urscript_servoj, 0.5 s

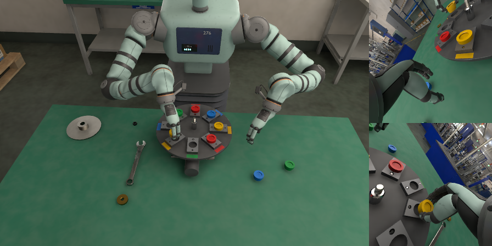R joints 54 33 -35 117 75 -118 82, 496 -69 132, 0 0 -100, 94 34 0, 28, tips 13 17 105, 18 58 105, 4 58 105. L joints 34 60 -19 121 87 -87 39, 472 226 109, -1 0 -100, -82 58 0, 51, tips 12 -8 105, 18 -71 105, 3 -71 105. Torso joints 219. Base. Camera 1142 18 822, -71 -6 -70, -7 100 -1
servoj([0.9433, 0.5678, -0.6045, 2.0437, 1.3009, -2.0588, 1.4338]) # right
rq_move(165) # right
set_thumb([0.013, 0.017, 0.105]) # right
set_index([0.018, 0.058, 0.105]) # right
set_middle([0.004, 0.058, 0.105]) # right
servoj([0.5876, 1.0421, -0.3263, 2.1185, 1.5269, -1.5227, 0.6776]) # left
rq_move(95) # left
set_thumb([0.012, -0.008, 0.105]) # left
set_index([0.018, -0.071, 0.105]) # left
set_middle([0.003, -0.071, 0.105]) # left
set_torso([0.219])
set_base([0.000, 0.000, 0.0000])

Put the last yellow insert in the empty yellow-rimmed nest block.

servoj([0.9351, 0.5590, -0.6164, 2.0478, 1.2876, -2.0554, 1.4414]) # right
rq_move(212) # right
set_thumb([0.015, 0.039, 0.099]) # right
set_index([0.017, 0.043, 0.101]) # right
set_middle([0.004, 0.050, 0.102]) # right
servoj([0.4531, 1.0578, -0.1965, 1.8661, 1.4675, -1.3773, 0.4784]) # left
rq_move(94) # left
set_thumb([0.012, -0.007, 0.105]) # left
set_index([0.018, -0.070, 0.105]) # left
set_base([0.000, 0.000, -0.0004])
